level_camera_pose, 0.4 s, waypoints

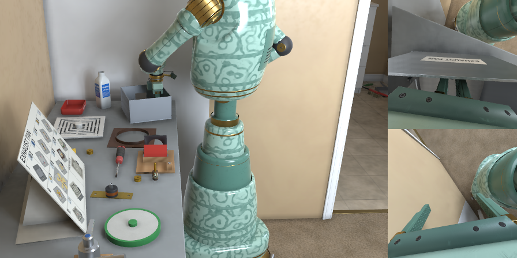R 227 780 2054, 34 94 10, -30 21 -93, 110. L -161 757 1955, 1 100 1, 18 1 -98, 17. Base. Camera 1579, 1 41 91, 100 -2 0
R557695763534594510470521407110 L460689739501600501518501402017 B500500500

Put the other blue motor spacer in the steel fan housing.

L460692739500600501518501402008
